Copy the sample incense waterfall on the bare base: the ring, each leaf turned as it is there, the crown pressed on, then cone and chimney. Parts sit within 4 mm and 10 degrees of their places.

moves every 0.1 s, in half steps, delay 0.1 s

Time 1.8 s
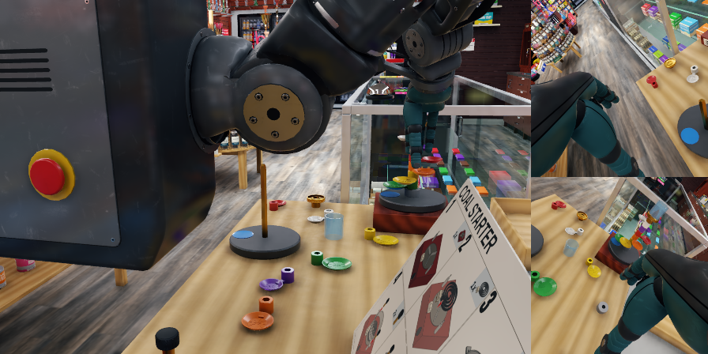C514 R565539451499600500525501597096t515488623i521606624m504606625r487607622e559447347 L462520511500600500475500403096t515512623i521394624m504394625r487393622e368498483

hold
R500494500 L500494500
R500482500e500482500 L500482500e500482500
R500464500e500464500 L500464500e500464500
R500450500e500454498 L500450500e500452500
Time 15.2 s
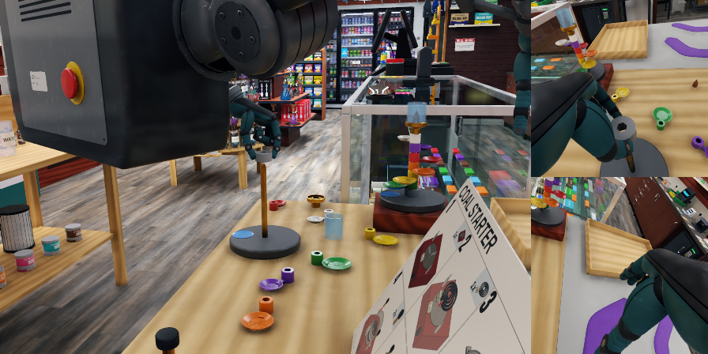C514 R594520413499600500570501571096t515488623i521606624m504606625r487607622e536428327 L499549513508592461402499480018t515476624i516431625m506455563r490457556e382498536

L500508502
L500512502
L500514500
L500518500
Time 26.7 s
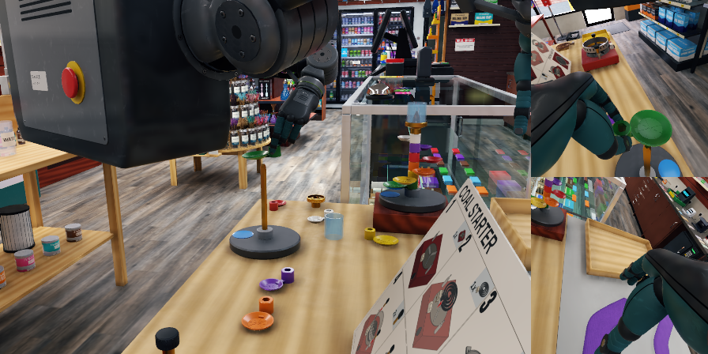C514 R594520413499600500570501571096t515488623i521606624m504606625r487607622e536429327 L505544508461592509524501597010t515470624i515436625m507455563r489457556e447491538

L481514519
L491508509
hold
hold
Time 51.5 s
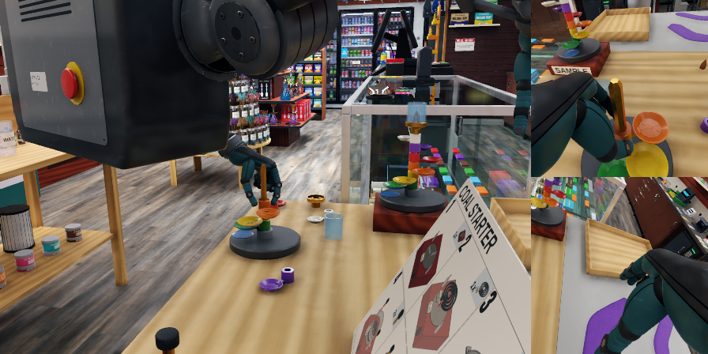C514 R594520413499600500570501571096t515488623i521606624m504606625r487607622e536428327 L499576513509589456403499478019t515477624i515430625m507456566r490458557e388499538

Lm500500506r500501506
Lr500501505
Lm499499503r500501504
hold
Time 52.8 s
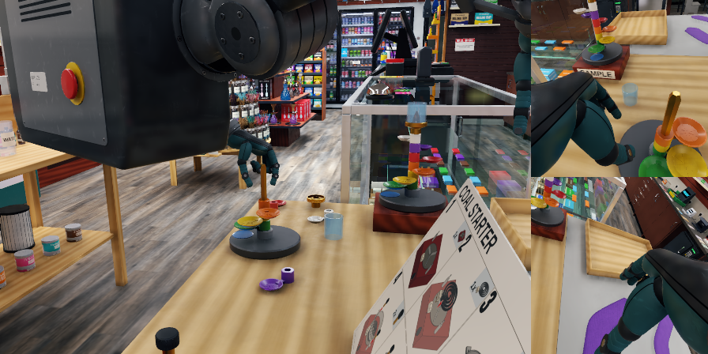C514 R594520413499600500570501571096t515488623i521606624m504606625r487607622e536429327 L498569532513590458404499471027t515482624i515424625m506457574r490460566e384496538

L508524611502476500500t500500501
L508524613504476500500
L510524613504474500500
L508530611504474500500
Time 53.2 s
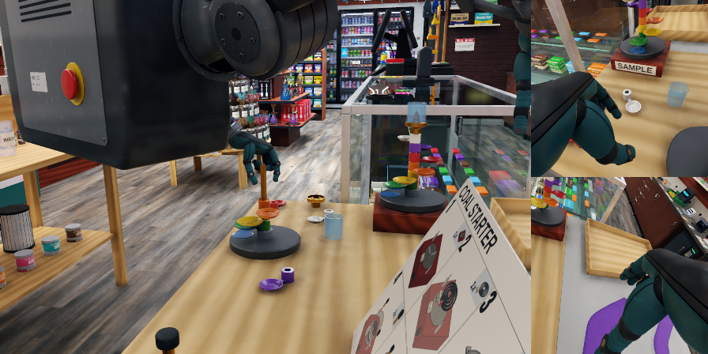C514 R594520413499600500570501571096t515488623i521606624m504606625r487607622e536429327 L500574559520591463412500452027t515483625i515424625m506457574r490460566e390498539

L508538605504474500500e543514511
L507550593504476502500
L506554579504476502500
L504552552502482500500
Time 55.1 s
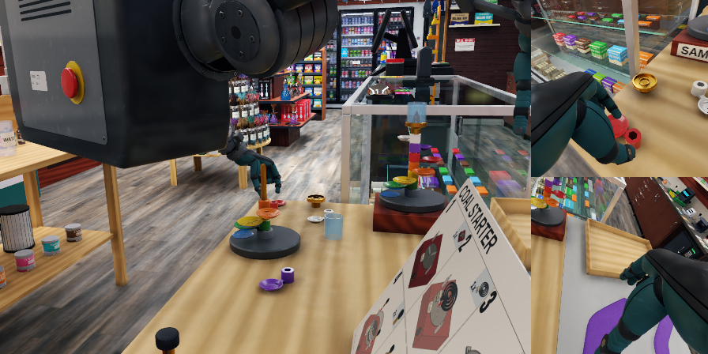C514 R594520413499600500570501571096t515488623i521606624m504606625r487607622e536428327 L502591582527592470425501434027t515482625i515424625m506457574r490460566e402506541

L507528490t500495499i500505499
L506524494t500497500i500504500r500500501
L504514496t500489500i500510500r500500501
Li500509501
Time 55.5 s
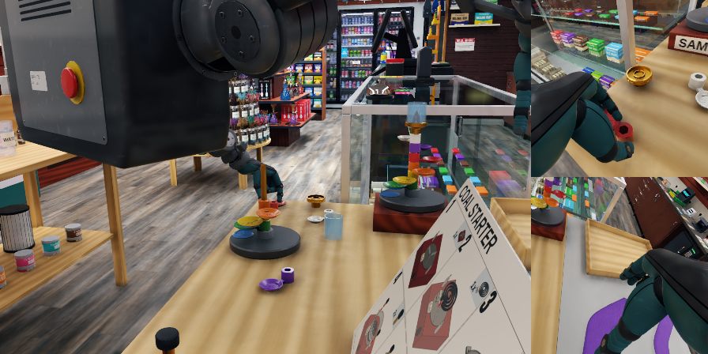C514 R594520413499600500570501571096t515488623i521606624m504606625r487607622e536428327 L504597581527592471425501434019t515477624i515429625m506457574r490460566e405510540

Lt500499500i500501500
Lt501495498i501505498m500500499r500500499
Lt501490497i501510497m500500497r500500497
L500496500t501487496i501513496
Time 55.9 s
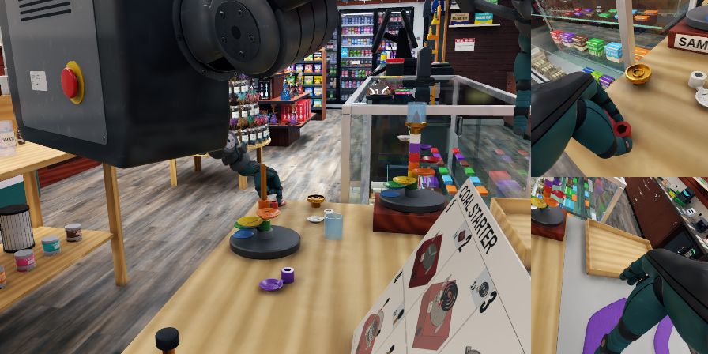C514 R594520413499600500570501571096t515488623i521606624m504606625r487607622e536428327 L504597580527592471425501434011t515472624i516434625m507457574r490460566e405510540

L500480500m500500497r500500497
L500460496500502500500t501487497i502512497m500500497r500500497
L499438484500514500500m500500497e477466506
L498426468500528500500m500500497r500500497
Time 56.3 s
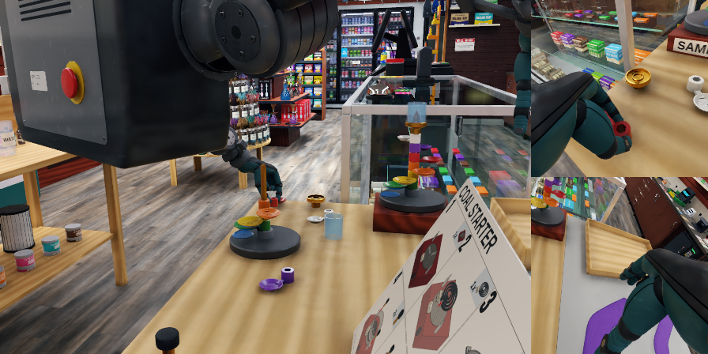C514 R594520413499600500570501571096t515488623i521606624m504606625r487607622e536428327 L504592580527592470424501435009t515470624i515436625m507456569r490460562e402506541

L498420448500544500500
L499420434500556500500i502513496m500500497r500499497
L500420426500560500500
L500420426498562500500m500500497r500499498
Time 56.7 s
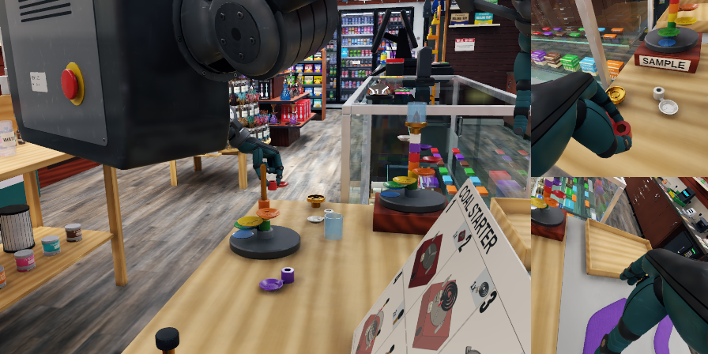C514 R594520413499600500570501571096t515488623i521606624m504606625r487607622e536429327 L504578570517592465409501457009t515469624i515435625m507456567r490459559e398503541

L498420424498562500500e504480504
L500422424498562500500m500499498r500499498e514478507
L500420424500562502500
L500422422498562502500
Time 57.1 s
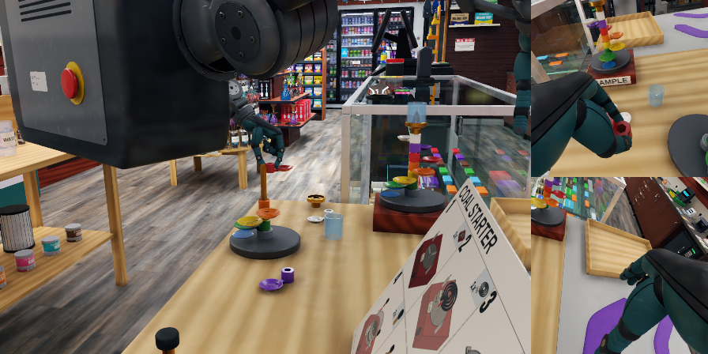C514 R594520413499600500570501571096t515488623i521606624m504606625r487607622e536428327 L502562554501592461400501499009t515470624i515436625m507456564r490458557e398499541

L498424422498562500500
L498432420498562500500
L499448412500562502500
L499468406500560502500e548490508
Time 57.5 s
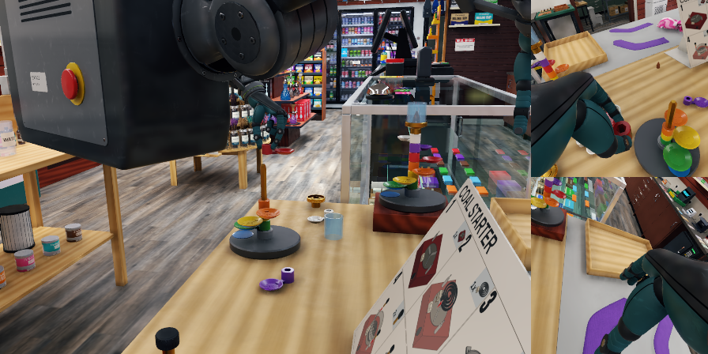C514 R594520413499600500570501571096t515488623i521606624m504606625r487607622e536429327 L501546538484592464409501542009t515470624i515436625m507455563r490458556e404496543

L497492406498550502500
L495508413498538500500
L495518431498522500500
L497520454
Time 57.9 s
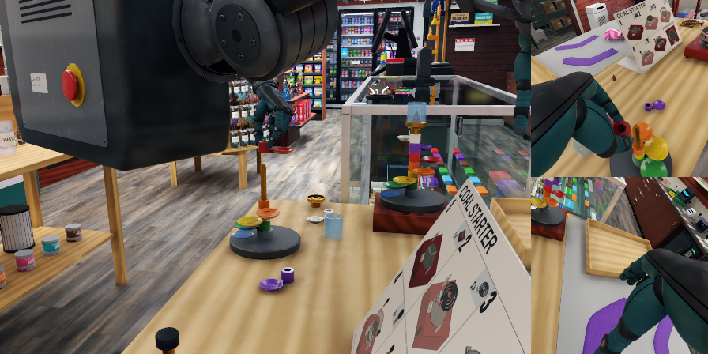C514 R594520413499600500570501571096t515488623i521606624m504606625r487607622e536429327 L500544517471592473432500573009t515470624i515436625m507455563r490458556e412496544

L500512476
L499504492500500500500
L500500500
hold
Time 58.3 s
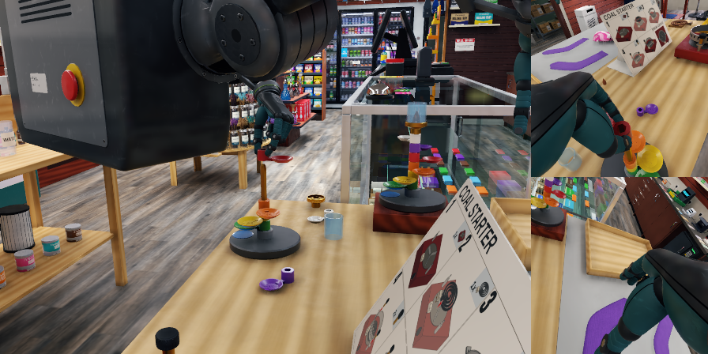C514 R594520413499600500570501571096t515488623i521606624m504606625r487607622e536429327 L500546513471592473433500574009t515470624i515436625m507455563r490458556e412497544

hold
L500502500500500498500
L498504500502500496500
L498508500
L500508500
L500512500
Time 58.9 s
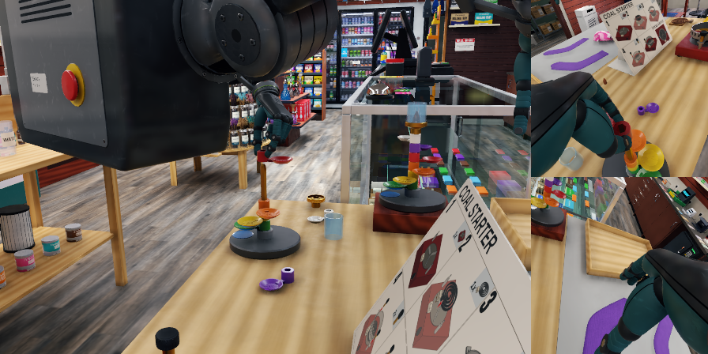C514 R594520413499600500570501571096t515488623i521606624m504606625r487607622e536429327 L499547513472593474433501574009t515470624i515436625m507455563r490458556e411497543

L500514500
L500520500
L500522500
L500526500
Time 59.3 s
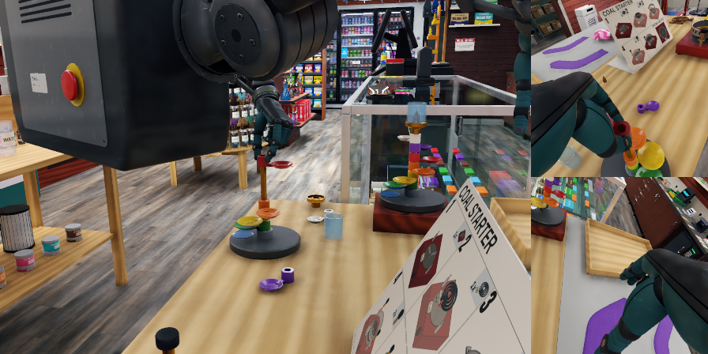C514 R594520413499600500570501571096t515488623i521606624m504606625r487607622e536429327 L500550513472593474433500574009t515470624i515436625m507455563r490458556e411498543

L500528500
L500540500e504508498
L500552500
L500558500
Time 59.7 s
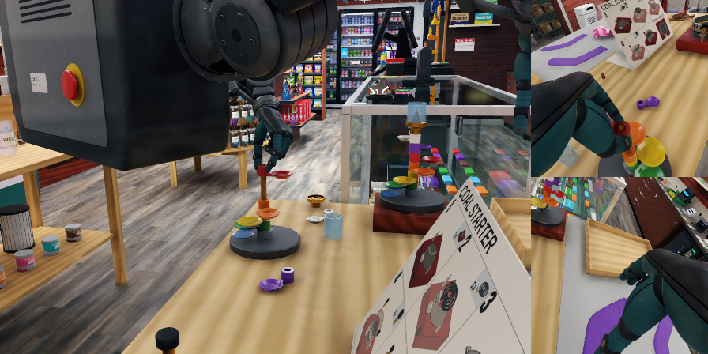C514 R594520413499600500570501571096t515488623i521606624m504606625r487607622e536429327 L499558513472593474433500574009t515470624i515436625m507455563r490458556e412501543

L500554500
L500542500
L500530500t500491497i501510497r500499500
Lt500497499i500503499r500499500
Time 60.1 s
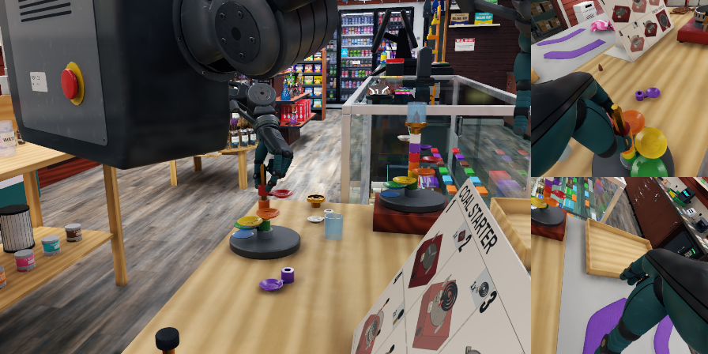C514 R594520413499600500570501571096t515488623i521606624m504606625r487607622e536429327 L499567513472592474433500574009t515470624i515436625m507455563r490458556e413505542

L500504500t500501500i500499500r500501500
Lt500503500i500497500r500501500
Lt500505500i500495500
Lt500507500i500494500m500501505r500501504
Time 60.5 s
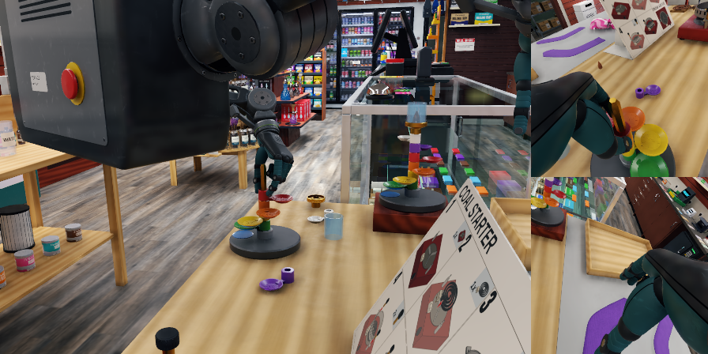C514 R594520413499600500570501571096t515488623i521606624m504606625r487607622e536429327 L499569513472593474433500574012t515472624i515434625m507455563r490458556e413505542

Lt500505500i500497500m500500506r500501506
Li500499500m500500506r500500507
Lm499500506r500501506
Lm499501505r500501504
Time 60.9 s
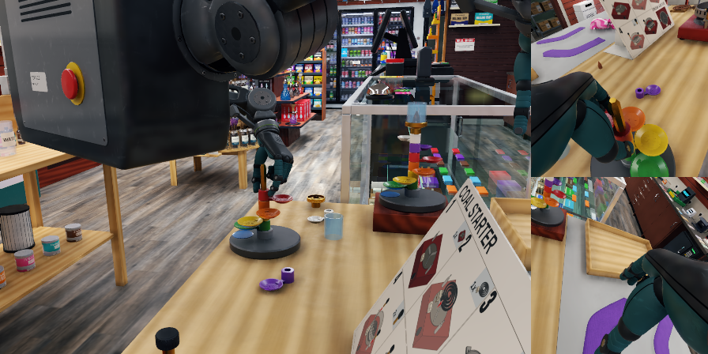C514 R594520413499600500570501571096t515488623i521606624m504606625r487607622e536429327 L499569513472593474433500574020t515478624i515429625m507456569r490459562e413505542

hold
Lm500500502r500500501
Lr500500501
L502498502
L509488509
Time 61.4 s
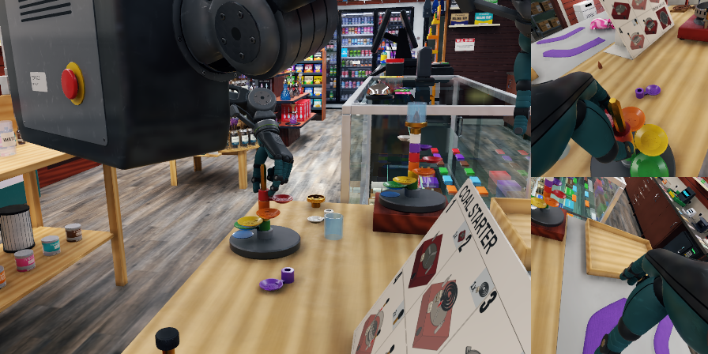C514 R594520413499600500570501571096t515488623i521606624m504606625r487607622e536429327 L499569513472593474433500574020t515478624i515429625m506457574r490460566e413505542

L521474518t501505500i500495500
L538458525500496498500
L552450522502488498500t500504500e532478504
L562458497502470498500
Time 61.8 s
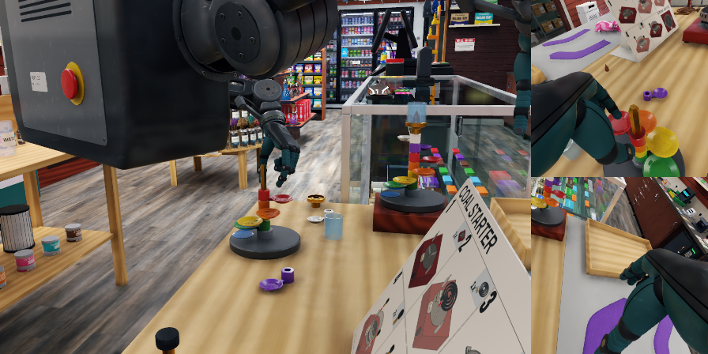C514 R594520413499600500570501571096t515488623i521606624m504606625r487607622e536429327 L505563517473593474431501573026t515482624i515424625m506457574r490460566e416504542

L569472469504454498500
L568482453504446498500
L570482449504444496500
L570484449504442496500e514472505
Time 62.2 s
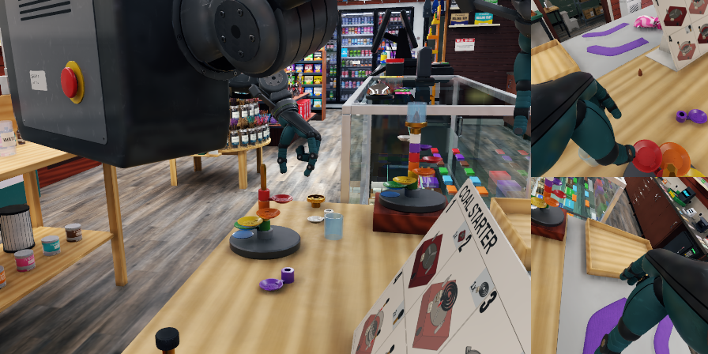C514 R594520413499600500570501571096t515488623i521606624m504606625r487607622e536428327 L521557509485594469410500543028t515483624i515424625m506457574r490460566e420500543

L564486449504442496500
L548492449506444498500
L530502448506446498500e518488499
L504516450504446498500e498516498
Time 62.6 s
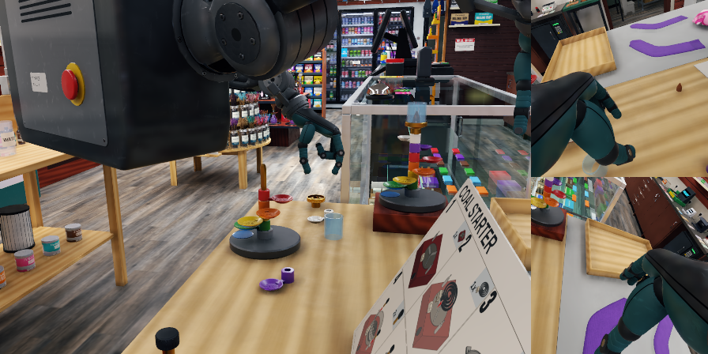C514 R594520413499600500570501571096t515488623i521606624m504606625r487607622e536429327 L532555500497595469400499509028t515483624i515424625m506457574r490460566e424495543

L482528448504444498500e490538495
L462538451504442500500e486548493
L449544452504442500500e489556489
L443550454504442500500e493562485
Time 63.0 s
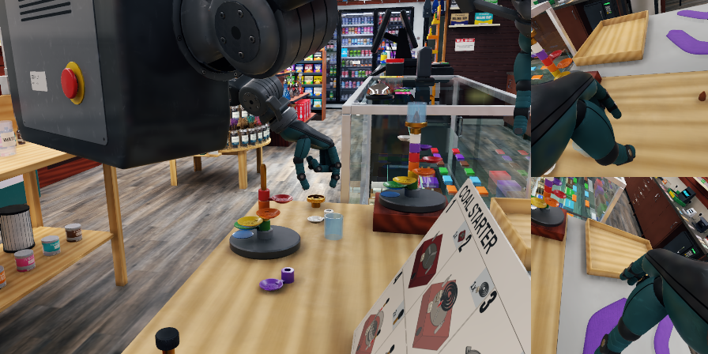C514 R594520413499600500570501571096t515488623i521606624m504606625r487607622e536428327 L527561490508596473405499470028t515483624i515424625m506457574r490460566e423501543

L441550453506444500500e507566481
L443550452506444502500e522572474
L445552452504444504500e533576466
L454558450504442504500e547580457
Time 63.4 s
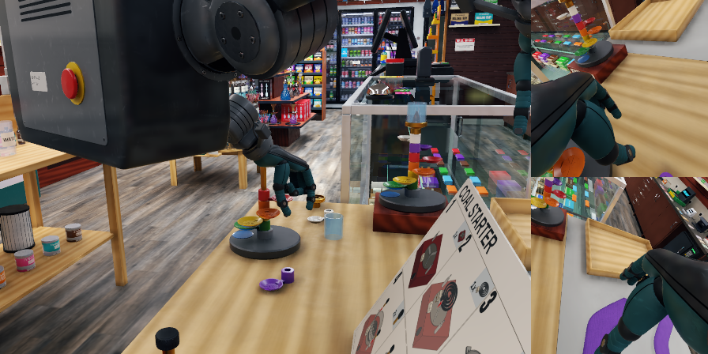C514 R594520413499600500570501571096t515488623i521606624m504606625r487607622e536428327 L515572481516597481424500435028t515483624i515424625m506457574r490460566e423514539

L464562451504444504500e556582446
L477560454504450504500e562570445
L489554459504456504500e556558444
L496542472502468504500e540546451
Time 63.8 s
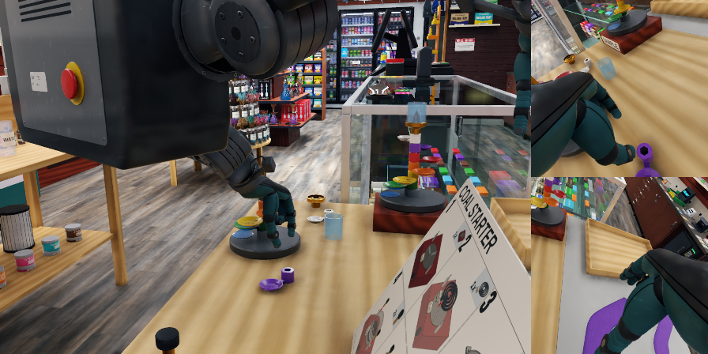C514 R594520413499600500570501571096t515488623i521606624m504606625r487607622e536428327 L508584471519598490453501412028t515483624i515424625m506457574r490460566e433530529

L500530480502478504500e525532466
L499516492502488502500
hold
hold
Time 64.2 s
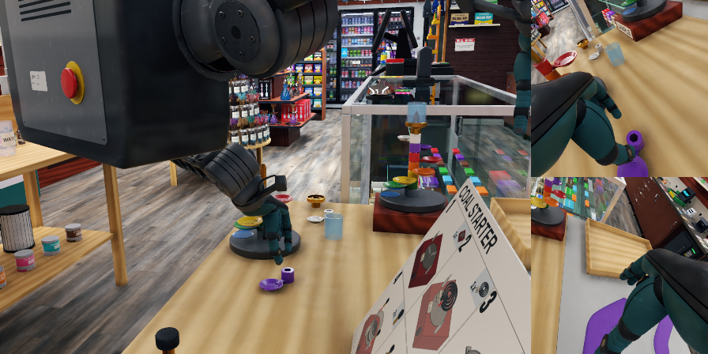C514 R594520413499600500570501571096t515488623i521606624m504606625r487607622e536428327 L508589468519598494467501406028t515483624i515424625m506457574r490460566e439537521

L502514500
L506526498
L506532496498500502500t500495500i500504500m500500499r500500499
L506532496t500497500i500503500m500499500r499500500
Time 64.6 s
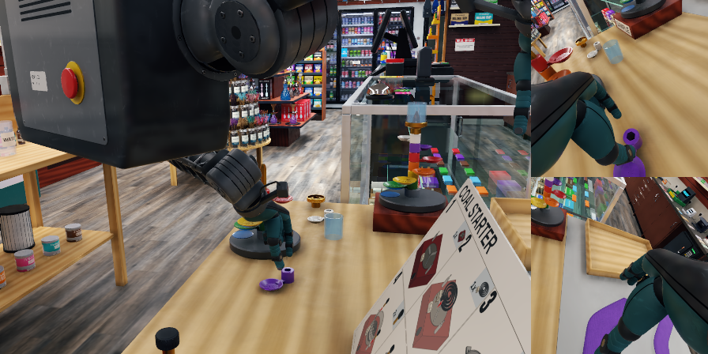C514 R594520413499600500570501571096t515488623i521606624m504606625r487607622e536428327 L509593468519598494466501406027t515483624i515424625m506457574r490460566e439538520

L506530496t500495500i500505500m500500499r500500499
L504524496i500504500m500500501r500500501
L502514498t500490500i500511500
Lt500490500i500511500
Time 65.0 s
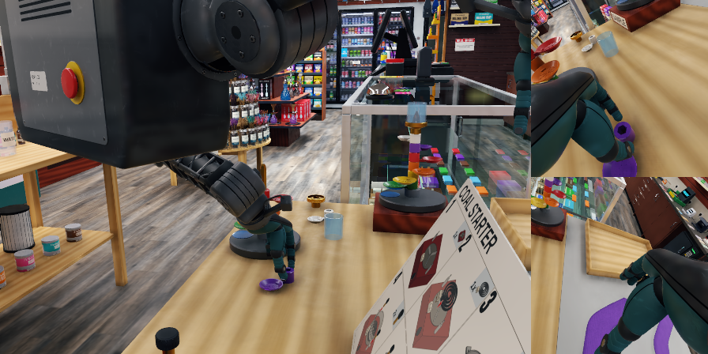C514 R594520413499600500570501571096t515488623i521606624m504606625r487607622e536428327 L510598467518598494466500406019t515477624i515429625m506457574r490460566e439540518

Lt500498500i500503500
Lt501496499i501504499m500500499r500500499
Lt501491497i502510497m500500497r500500497
L500496502t501487496i502513496
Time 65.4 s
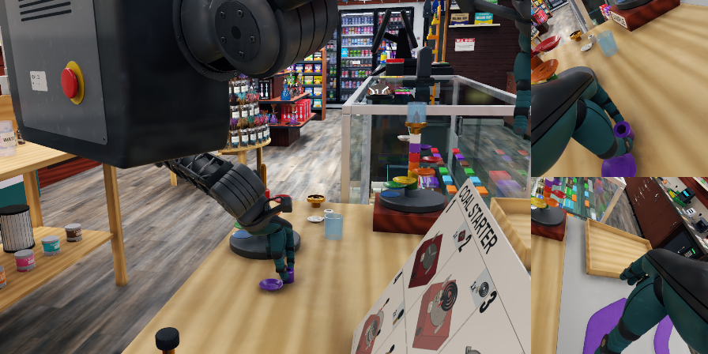C514 R594520413499600500570501571096t515488623i521606624m504606625r487607622e536428327 L510599467518598494466500406011t515472624i516436625m506456574r490460566e439540518

L500480502500502500500m500500497r500500497e505490508
L500462502500506500500t501487497i501513496m500500497r500500497e507482515
L500444504500518500500m500500497e500468528
L499434510500532500500m500500497r500500497e489452543
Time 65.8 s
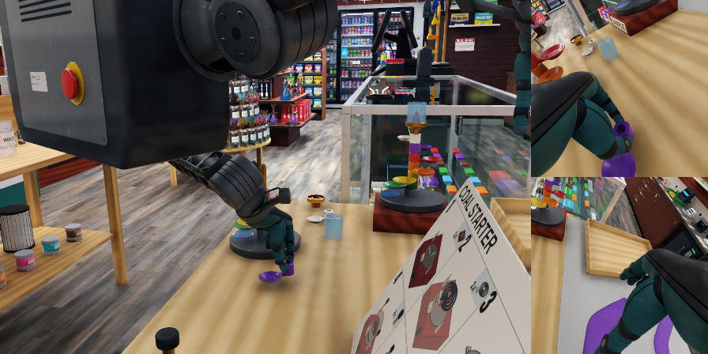C514 R594520413499600500570501571096t515488623i521606624m504606625r487607622e536428327 L510593467518598493463500407009t515471624i515437625m506456570r490460562e440538520

L499438516500546500500m500500497e474440554
L497448518500556500500m500500497r500499497e461432559
L497454516500560500500e454428557
L497454516500560500500m500500497r500499498e448424552
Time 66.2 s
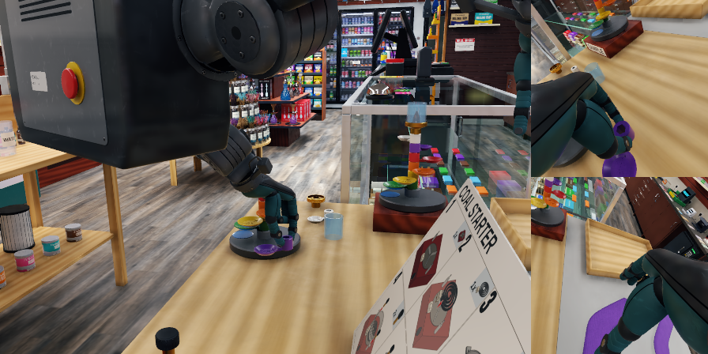C514 R594520413499600500570501571096t515488623i521606624m504606625r487607622e536428327 L509581470514598487434500425009t515471624i515437625m506456566r490459559e435527530

L499452518498560500500e445424542
L497452518498560500500m500499498r500499498e443424536
L497452518500560500500e448424530
L497454516500560500500e456424523
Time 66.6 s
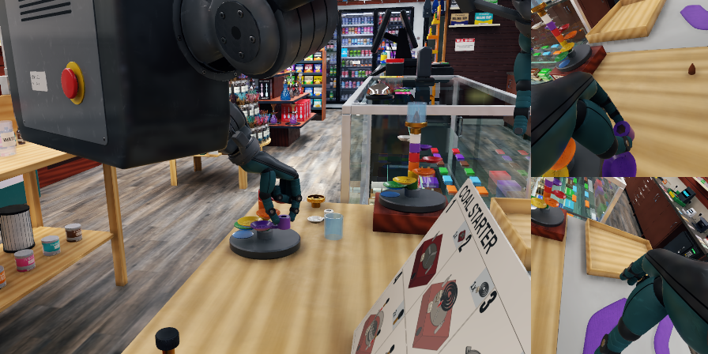C514 R594520413499600500570501571096t515488623i521606624m504606625r487607622e536428327 L509570474507598482407500464010t515471624i515437625m507455563r490458556e422507541

L499454516498560502500
L499454516498558502500
L499452518498558500500
L499454516500560500500
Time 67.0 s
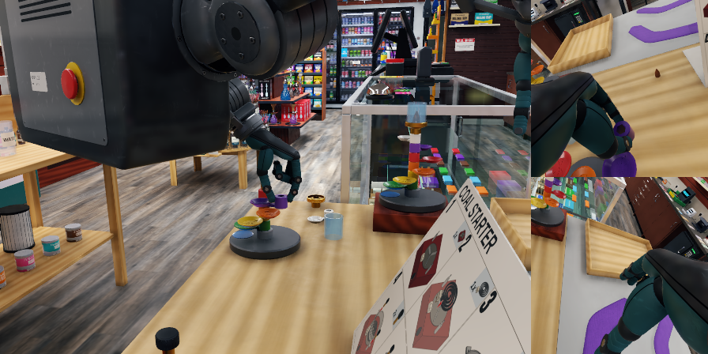C514 R594520413499600500570500571096t515488623i521606624m504606625r487607622e536429327 L508561476499598480400499500010t515471624i515437625m507455563r490458556e417496544

L501454518500560500500
L501454516500560500500
L499454516500560500500
L497456516500560502500
